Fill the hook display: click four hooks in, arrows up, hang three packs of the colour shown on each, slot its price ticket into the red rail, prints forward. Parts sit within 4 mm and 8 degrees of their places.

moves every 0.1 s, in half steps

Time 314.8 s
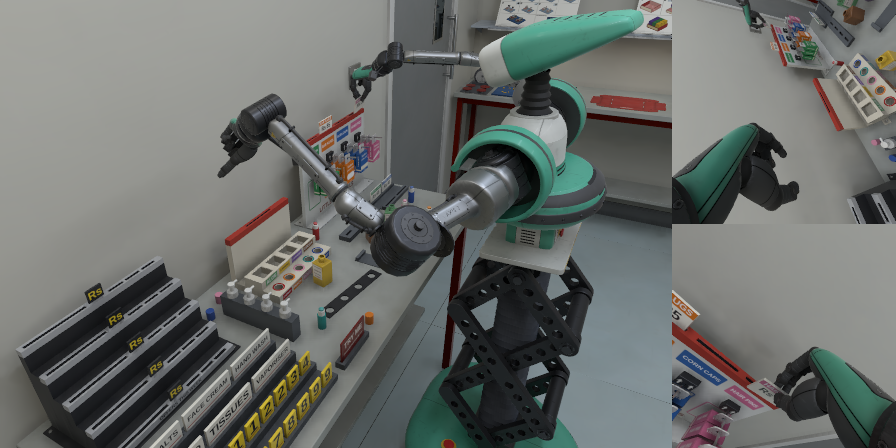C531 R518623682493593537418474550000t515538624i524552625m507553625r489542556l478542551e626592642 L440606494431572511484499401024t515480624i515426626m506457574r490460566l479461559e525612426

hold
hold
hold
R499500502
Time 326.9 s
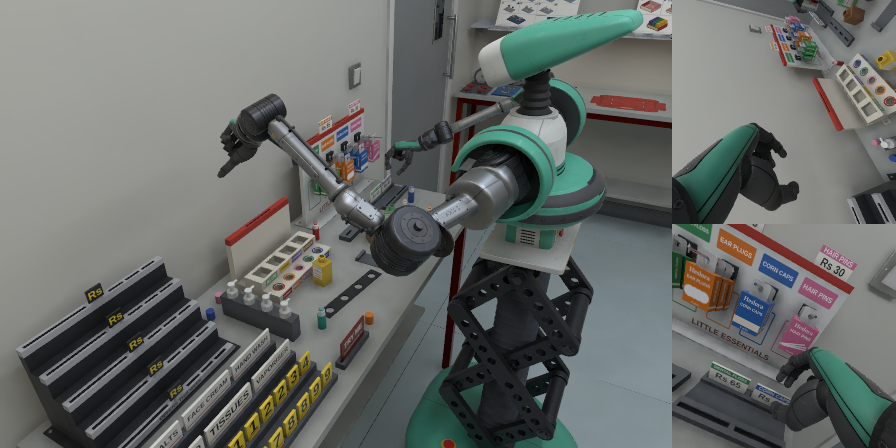C531 R547688669462592499419468549028t515526624i524568626m506568625r490540566l478539559e658614641 L440606494431572511484499401024t515480624i515426626m506457574r490460566l479461559e525612426

R482522511
R491508506
R498502503
hold
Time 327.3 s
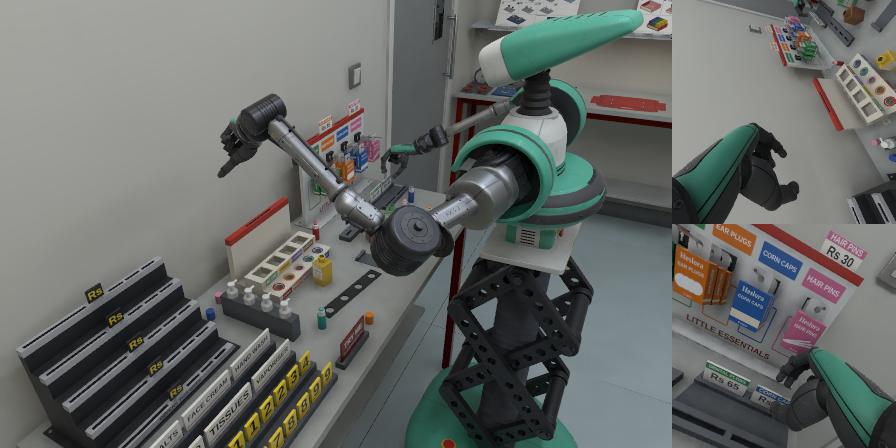C531 R544691671462592499419467550028t515526624i524568626m506568625r490540566l478539559e654615642 L440606494431572511484499401024t515480624i515426626m506457574r490460566l479461559e525612426

hold
hold
hold
hold
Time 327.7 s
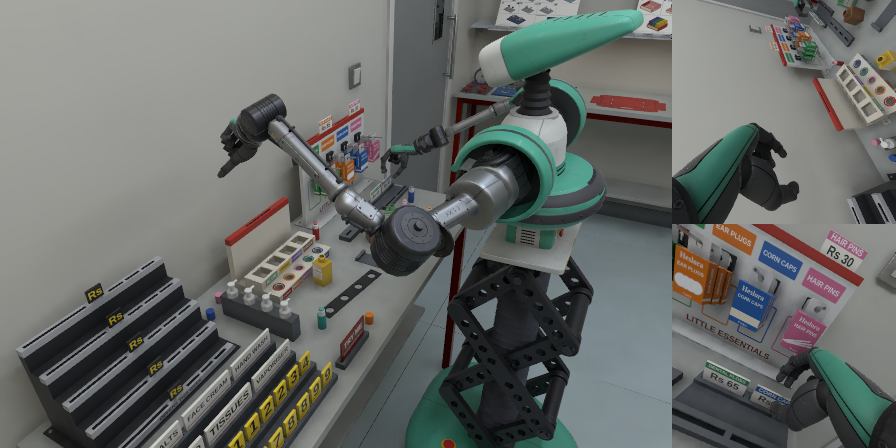C531 R544691671462592499419467550028t515526624i524568626m506568625r490540566l478539559e654615642 L440606494431572511484499401024t515480624i515426626m506457574r490460566l479461559e525612426

hold
hold
hold
hold
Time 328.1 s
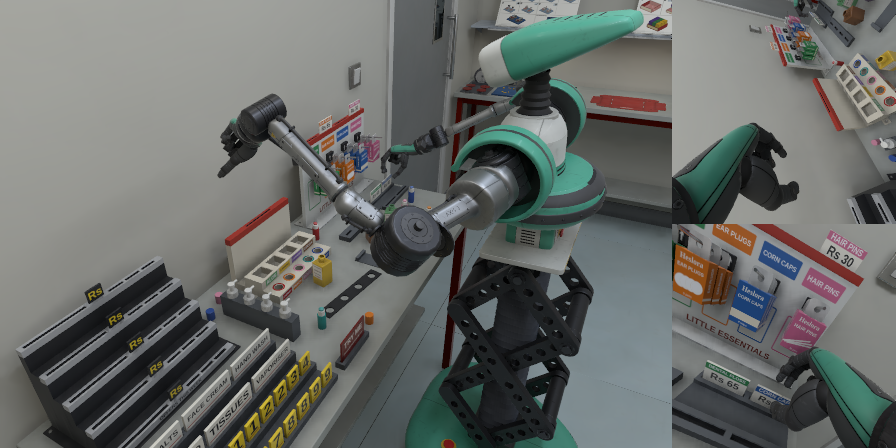C531 R544691671462592499419467550028t515526624i524568626m506568625r490540566l478539559e654615642 L440606494431572511484499401024t515480624i515426626m506457574r490460566l479461559e525612426

R499502502t500504500i500494500m500496500
R496508505m500495500
R494516508503498500500t500504500i500493499m500495500
R492520511503496500500t500504500i500493499m500495500e490520500
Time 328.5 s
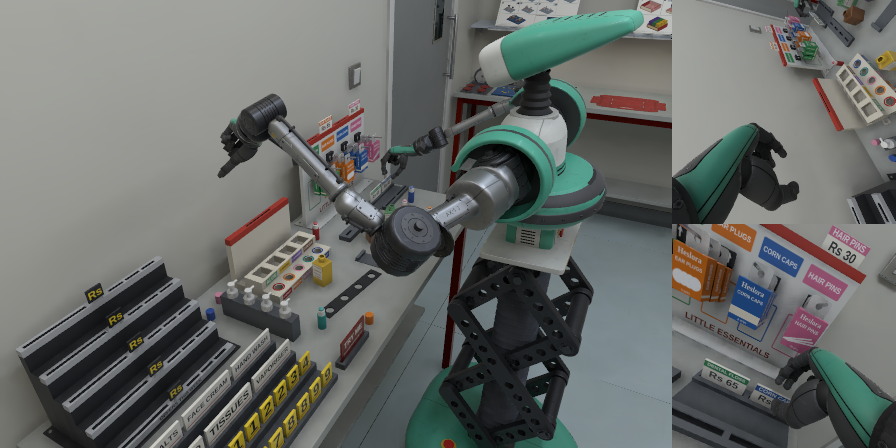C531 R543693672462593500419467549019t515529624i524562626m506564625r490540566l478539559e653616642 L440606494431572511484499401024t515480624i515426626m506457574r490460566l479461559e525612426

R493524510i500494500m500495500
R495524506t500503500m500495500
R496516502t500504500i500495500m500495500
R499512502t500504500i500494500m500495500
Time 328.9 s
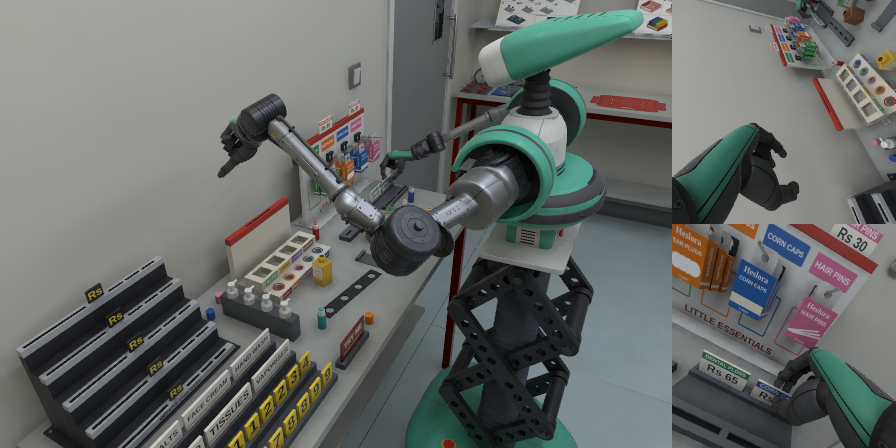C531 R542698673462593499418467548009t515533624i524556626m506558625r490540566l478539559e651621642 L440606494431572511484499401024t515480624i515426626m506457574r490460566l479461559e525612426

Rt500504500i500494500m500495500
Rt499504500m500495500
Rt500501499m500499499
Rt500506498i499496498m500498498r500500499l501500499
